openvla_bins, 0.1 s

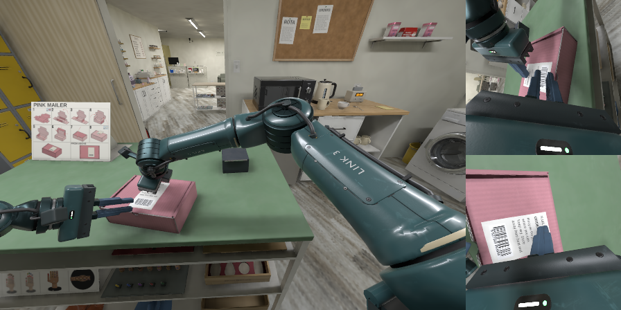R -260 94 529, -36 46 81, 15 -83 53, 0. L -287 136 422, 65 10 75, -10 99 -5, 12. Base. Head -18 31. Camera 1307, 0 -85 -52

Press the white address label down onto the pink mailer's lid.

128 127 128 128 128 128 0 123 124 116 128 128 128 28 128 128 128 128 128
